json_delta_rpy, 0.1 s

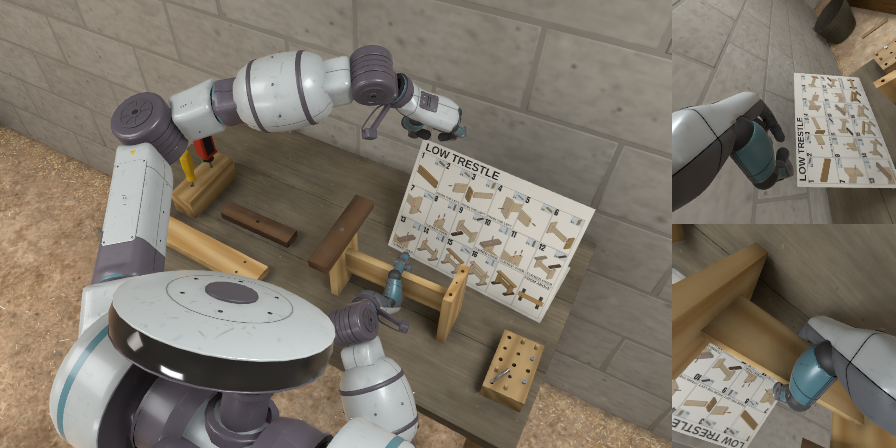R 677 20 99, 98 8 17, 17 2 -99, 24, tips 22 29 150, 29 81 151, 6 66 151. L 821 35 380, 43 13 -89, -36 93 -4, 4, tips 24 -41 133, 27 -75 135, 8 -54 93. Base. Camera -73 -300 1222, 53 36 -77, 51 -86 -4

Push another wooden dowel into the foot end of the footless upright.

{"right": {"grip": 0.08}, "left": {"position": {"x": -1.6, "y": -23.2, "z": -2.3}, "rotation": {"roll": -0.2, "pitch": 0.3, "yaw": 1.2}}}
